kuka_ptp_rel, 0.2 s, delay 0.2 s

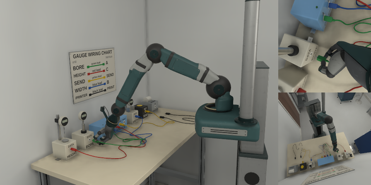R joints -6 55 96 3 130, 696 79 43, 65 53 -54, -12 -63 -77, 4, tips 18 34 106, 19 59 108, 6 45 62. Torso joints 699. Base. Camera 9 1314 626, 32 -92 -22, -95 -32 -3

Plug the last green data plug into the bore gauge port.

PTP_REL {A1 0.11, A2 0.35, A3 -0.92, A4 0.81, A5 0.99}
GRIP(0.0)
